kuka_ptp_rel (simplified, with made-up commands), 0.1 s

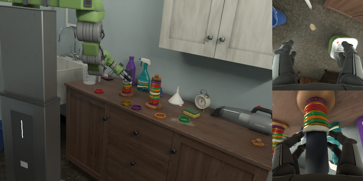R joints -21 35 7 57 102 100 132, 704 -154 127, 47 -61 -65, 79 61 0, 65, tips 18 -44 147, 18 37 147, -18 32 146, -18 -32 146. L joints 45 -14 54 68 52 -137 97, 364 478 59, 0 0 -100, 0 -100 0, 126, tips 18 74 147, 18 -74 147, -18 -74 147, -18 74 147. Torso joints 737. Base. Camera -987 -876 646, 89 34 -31, 39 -92 9

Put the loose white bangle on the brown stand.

R: PTP_REL {A1 0.01, A2 -0.21, A3 0.03, A4 0.18, A5 0.01, A6 -0.01, A7 0.00}
R: GRIP(63.7)
R: SET_thumb({thumb_x 0.0, thumb_y -1.0, thumb_z 0.0})
R: SET_index({index_x 0.0, index_y 2.0, index_z 0.0})
R: SET_middle({middle_x 0.0, middle_y 1.3, middle_z 0.0})
